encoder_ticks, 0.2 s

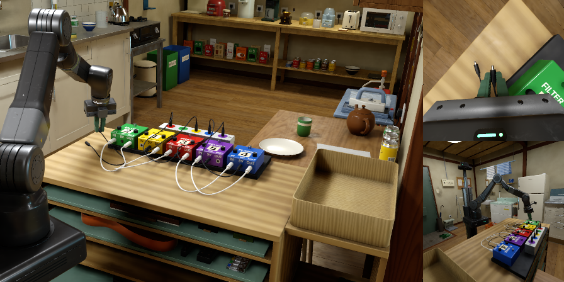R joints -33 54 62 9 51 -34, 641 336 69, 12 23 -97, 88 -47 0, 11. Torso joints 449. Base. Camera -536 -970 720, 77 52 -37, 57 -82 5
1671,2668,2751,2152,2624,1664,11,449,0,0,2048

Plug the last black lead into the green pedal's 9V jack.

1683,2602,2824,2100,2600,1862,0,449,0,0,2048
